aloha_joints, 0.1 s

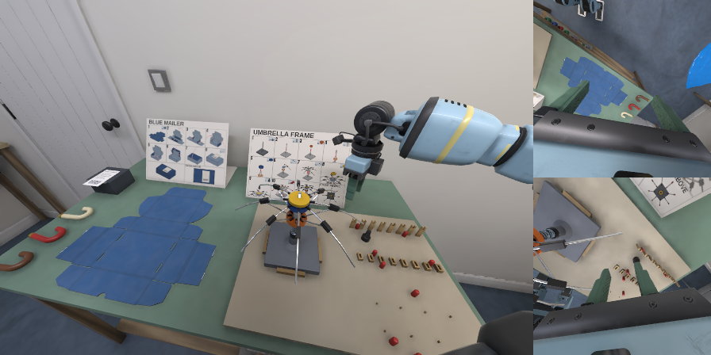R joints 129 54 -100 91 -80 95 4, 520 -351 1022, -7 -2 -100, 54 -84 -2, 42. L joints 16 122 36 87 124 -115 17, 371 466 1292, 0 0 -100, 0 100 0, 110. Torso joints 433. Base. Head -12 36. Camera 185 -19 1359, 79 -17 -59, -21 -98 0
[0.287, 2.136, 0.631, 1.517, 2.169, -2.005, 0.305, 1.00, 2.243, 0.944, -1.753, 1.591, -1.399, 1.666, 0.062, 0.38, 0.433, 0.000, 0.000, 0.000, -0.213, 0.626]

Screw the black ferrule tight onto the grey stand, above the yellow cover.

[0.283, 2.134, 0.629, 1.521, 2.167, -2.001, 0.306, 1.00, 2.196, 1.067, -1.807, 1.686, -1.461, 1.549, -0.012, 0.38, 0.434, 0.000, 0.000, 0.000, -0.212, 0.625]
